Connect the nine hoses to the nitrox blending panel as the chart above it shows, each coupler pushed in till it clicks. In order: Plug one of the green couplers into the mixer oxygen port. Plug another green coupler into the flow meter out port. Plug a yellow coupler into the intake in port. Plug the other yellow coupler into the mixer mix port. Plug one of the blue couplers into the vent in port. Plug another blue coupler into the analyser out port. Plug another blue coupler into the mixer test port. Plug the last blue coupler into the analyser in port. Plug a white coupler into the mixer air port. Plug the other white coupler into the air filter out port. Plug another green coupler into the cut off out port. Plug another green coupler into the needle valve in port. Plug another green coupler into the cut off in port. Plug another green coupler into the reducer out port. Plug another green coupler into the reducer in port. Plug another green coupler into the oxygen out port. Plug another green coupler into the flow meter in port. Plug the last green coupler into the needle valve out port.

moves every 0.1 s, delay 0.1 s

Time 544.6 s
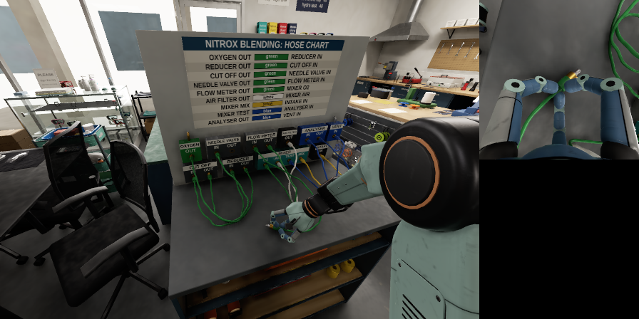C532 R537639355450585517487474596011t500490632i515509630m489507632e552525283 E483532

R496459502500507499500t500505497i497498499m506496496
R492451505499512499500i496498498m507495495
R491448507499516499500t500506496i496498498m508495494
R490451508499518499500
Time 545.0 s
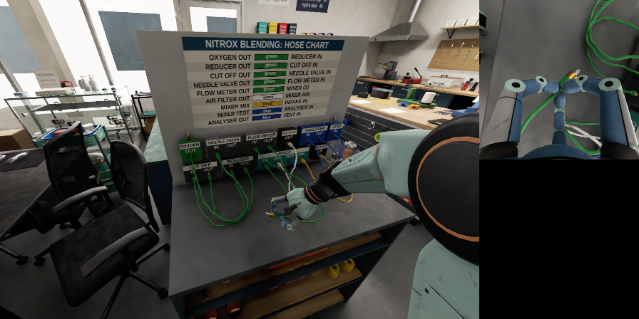C532 R535620357454586523500474597009t500490632i513507629m489507632e548520269 E483532

R488455510500518499500t500507495i496497498m509494493
R486459513500519499500t500508495i495497498m510493493
R482467518499519499500m511492492
R479473523499519500500t500509494i496498498m511491491
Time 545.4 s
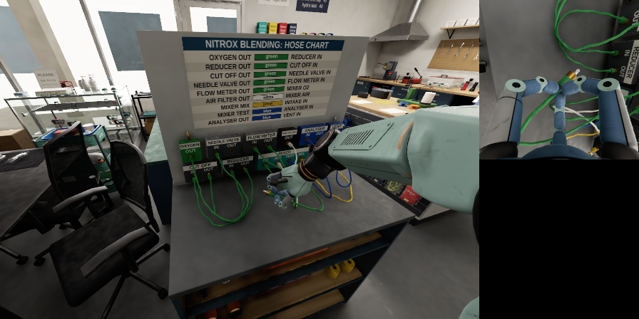C532 R530603361462587533522474594006t500491632i510506627m490508632e547518260 E483532

R476482528499519500500t500510494i496498499m512490491
R474491531499519500500t500510493i496498499m513490490
R474499533500519499500t500511492i496497498m514489488
R473503535500519499500t500512491i495497497m515488487
